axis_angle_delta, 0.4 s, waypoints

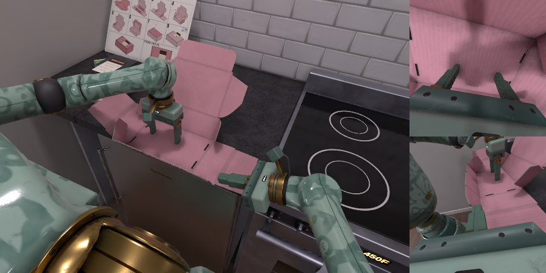R 403 -230 52, 5 94 -34, 100 -5 1, 0. L 508 2 15, 1 0 -100, 5 100 0, 80. Base. Camera 33 -332 548, 67 29 -68, 42 -91 3

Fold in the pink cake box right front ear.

right position: -2.5 4.3 -1.4; rotation: 0.17 0.38 0.91 0.7
left position: -0.1 0.1 -1.0; rotation: 0.65 0.76 -0.03 0.5; gripper: 8.0
base: 0.0 0.0 0.0
